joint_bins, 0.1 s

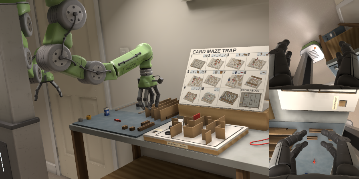R joints 5 -28 78 54 130 132 -58, 456 -238 112, -1 -3 -100, -100 -6 1, 36, tips 18 -26 147, 18 26 147, -18 27 146, -18 -27 147. L joints 46 -25 73 64 122 145 -138, 340 468 137, 0 0 -100, 83 -55 0, 126, tips 18 74 147, 18 -74 147, -18 -74 147, -18 74 147. Torso joints 784. Base. Camera -624 -1189 462, 71 68 -18, 68 -73 -10

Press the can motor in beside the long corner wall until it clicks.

112 124 127 134 126 130 139 74 128 128 128 128 128 128 128 128 128 128 128 128 128 128 128 128 128 128 128 255 128 128 128 128 128 128 128 128 128 128 128 128 128 128 128 128
